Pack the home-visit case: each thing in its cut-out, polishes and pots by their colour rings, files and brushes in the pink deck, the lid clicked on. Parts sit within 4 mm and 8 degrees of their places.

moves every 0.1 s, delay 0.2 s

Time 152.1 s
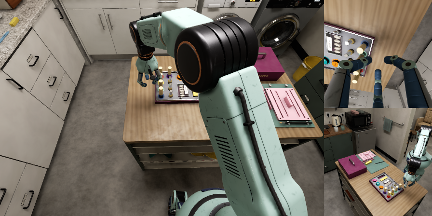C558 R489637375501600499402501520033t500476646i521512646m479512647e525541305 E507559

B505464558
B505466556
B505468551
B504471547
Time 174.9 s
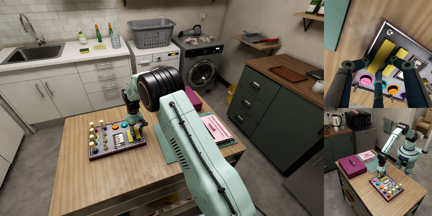C541 R466667396498600498406497466032t500477648i520513647m480514647e503554336 E466541

Rt500491499i508503500m492503500
Rt500492499
Rt500493499i503500500m497500500
R501501500
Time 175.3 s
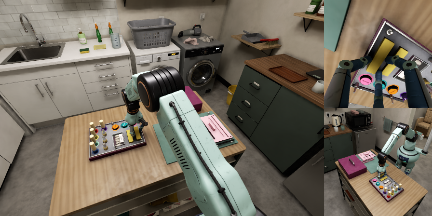C541 R466667396498600498406497466042t500472647i525516647m475516647e503554336 E466541

R501501500t500494500
R500501499
R499500499
Rt500495502
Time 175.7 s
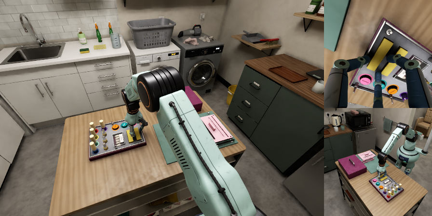C541 R465667396498600499406497466046t500470645i527516647m473516647e503554336 E466541

R500497500
R500491500
R500489500t500501501
Rt500504500
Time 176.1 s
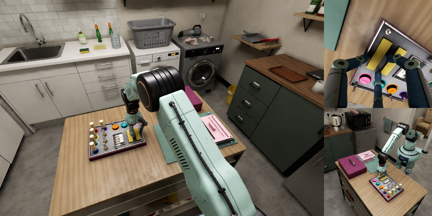C541 R465665395498600498406497466049t500465647i527516647m473516647e503553335 E466541

hold
hold
hold
R508497501t500512500i489493500m511493500
R517494503t500513500
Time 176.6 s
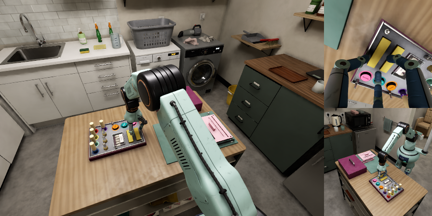C541 R465663395498600498406497466046t500469647i527516647m473516647e503552335 E466541

R529494505t500503499i496498499m503498499
R540495506t500506498i492495497m508495497
R547496506t500503499i496498498m504498498
R550497507501501499500t500508498i492495497m508495497
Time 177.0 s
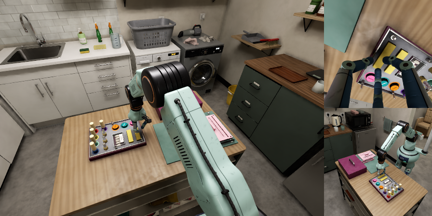C541 R475661397497600499406497466027t500478646i518511647m481511646e510548335 E466541

R551497508t500508497i490494496m510495496
R552498507t500507497i491495496m509495496
R552498507500501499500t500496502i505503503m495503503
R552499507
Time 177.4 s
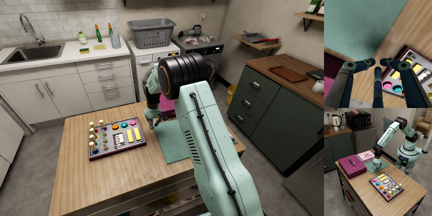C541 R494660400498600500406498467010t500486644i510506644m489506643e518544336 E466541

R551500507t500494503i508505504
R551499508500500498500
R551499507501501498500
R549500507
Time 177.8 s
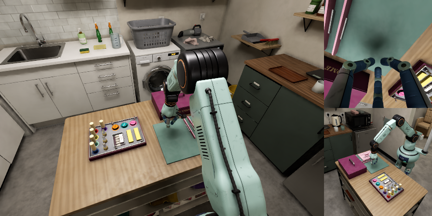C541 R517659403498600499405498468018t500483646i514508646m486508646e529542338 E466541

R542500506
R532500504
R520500503
R510500502
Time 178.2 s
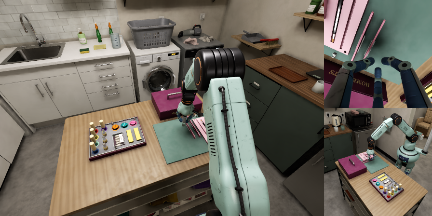C541 R539659407499600500405499469020t500482647i516509647m485509646e540542339 E466541

hold
R501500500
hold
hold
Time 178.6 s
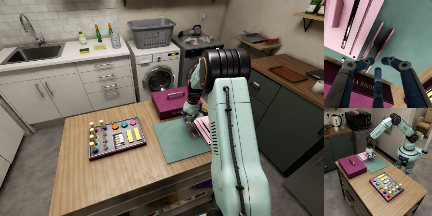C541 R543659407499600500405500469020t500482647i516509647m485509646e542543340 E466541

hold
R499507500
R499514500
R500519500
R500521500
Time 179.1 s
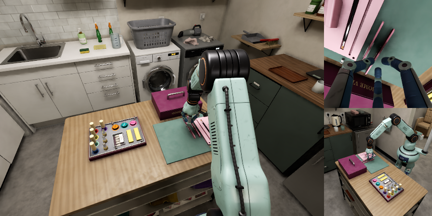C541 R543661407500600500405500469020t500482647i516509647m485509646e542543340 E466541

R500519500
R500513501
R500506500
hold
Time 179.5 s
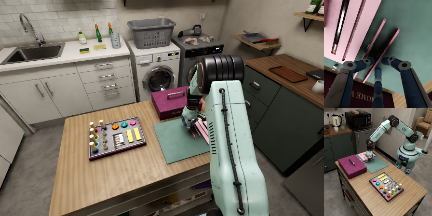C541 R543670408500600500405500469020t500482647i516509647m485509646e541549344 E466541

R500500500
hold
Rt500503501i497498500m503498500
hold
Rt500503500
Rt500504500i497498500m503498500
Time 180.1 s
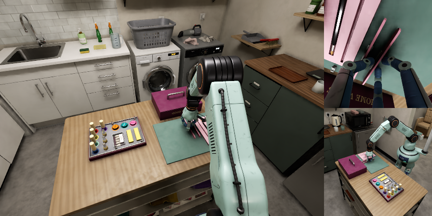C541 R543670408500600500405500469019t500482647i515509647m485509646e541549344 E466541

Rt500504500i497498500m503498500
Rt500504500
Rt500505499i497498499m503498500
Rt500505499i496497499
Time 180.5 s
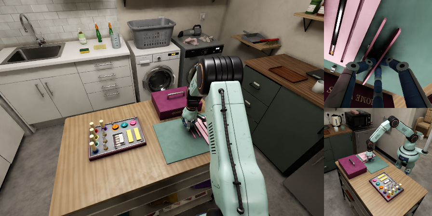C541 R543670408500600500405500469010t500488647i512507647m488507647e542549344 E466541

Rt500506499i495497498m503497500
Rt500506499i496496498m503496499
Rt500508497i497495497m503495497
Rt500509496i499494498m500495499
